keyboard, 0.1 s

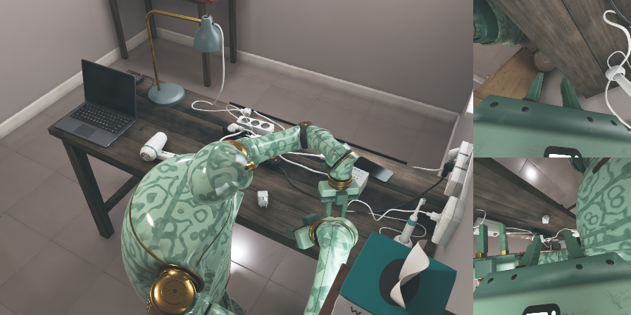R 159 972 714, -31 71 64, -90 1 -44, 44. L 288 1045 818, 1 98 -19, 100 1 10, 34. Base. Camera 2029, -1 70 72, 100 2 0

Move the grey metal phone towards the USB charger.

L> d6 r4 w8 q1 B 0 0 0.1
